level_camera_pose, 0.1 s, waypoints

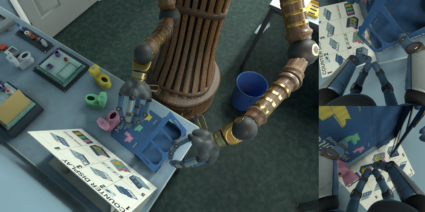R -99 907 404, -19 59 -78, -13 -81 -58, 96, tips 0 -101 182, 15 0 179, 0 15 179, -15 0 179. L 78 902 253, -78 59 -21, 17 52 84, 101, tips 0 106 180, 15 1 179, 0 -15 179, -14 0 179. Camera 1007, 2 88 47, 100 -2 0
R475727351481559422487419442096t500500500i500500500m500500500r500500500 L519726313422559479517552584101t500500500i500500500m500500500r500500500

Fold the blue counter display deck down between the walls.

R475728350481557420486418444105t500492497 L518728314421557477514553584105t500504499i501500500
